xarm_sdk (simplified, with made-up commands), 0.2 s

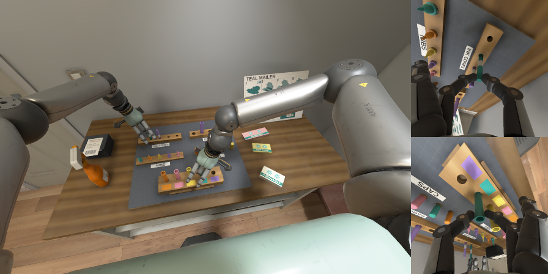R 434 -51 129, 12 24 -96, -81 58 5, 17, tips 0 -18 145, 23 78 145, 0 16 147, -23 82 144. L 707 205 128, 5 -27 -96, 94 34 -4, 6, tips 0 13 144, 23 -94 136, 0 -11 146, -23 -92 138. Base. Camera 133 -13 715, 62 -11 -78, -17 -98 0
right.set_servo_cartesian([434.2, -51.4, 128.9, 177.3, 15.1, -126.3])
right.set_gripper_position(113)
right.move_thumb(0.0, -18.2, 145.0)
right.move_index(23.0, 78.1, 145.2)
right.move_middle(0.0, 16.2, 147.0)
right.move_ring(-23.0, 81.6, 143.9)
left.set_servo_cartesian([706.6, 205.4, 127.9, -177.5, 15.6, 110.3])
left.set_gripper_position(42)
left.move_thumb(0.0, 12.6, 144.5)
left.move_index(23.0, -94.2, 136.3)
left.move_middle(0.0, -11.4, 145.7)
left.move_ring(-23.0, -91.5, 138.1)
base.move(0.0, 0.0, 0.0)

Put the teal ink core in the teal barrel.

right.set_servo_cartesian([433.2, -51.8, 125.1, 177.2, 15.1, -126.3])
right.set_gripper_position(136)
right.move_thumb(0.0, -21.2, 145.0)
right.move_index(23.0, 77.9, 145.3)
right.move_middle(0.0, 18.2, 147.0)
right.move_ring(-23.0, 81.2, 144.1)
left.set_servo_cartesian([703.2, 203.6, 161.0, -177.3, 15.5, 110.3])
left.set_gripper_position(0)
left.move_thumb(0.0, 3.5, 141.0)
left.move_index(23.0, -88.9, 139.8)
left.move_middle(0.0, 3.0, 139.5)
left.move_ring(-23.0, -86.5, 141.1)
base.move(-0.2, 0.2, 0.0)
